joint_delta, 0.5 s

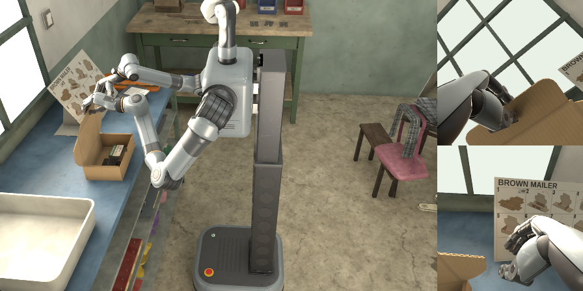R joints 19 32 -13 110 24 -74 63, 641 -227 1030, 20 45 -87, 90 -43 -2, 28, tips 17 24 124, 26 69 125, 6 69 124, -15 70 121. L joints 31 20 -53 105 -43 -67 75, 616 -20 1111, 77 -1 -64, -64 0 -77, 0, tips 16 -38 123, 24 -53 125, 6 -53 124, -13 -54 120. Torso joints 726. Base. Camera -42 1313 1981, 8 -79 -61, -100 -8 -2

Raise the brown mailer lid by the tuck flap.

R502500499495501502499501t500500500i500500500m500500500r500500500 L471543424401193522775500t504475489i499515494m500506497r500503499 B500500500
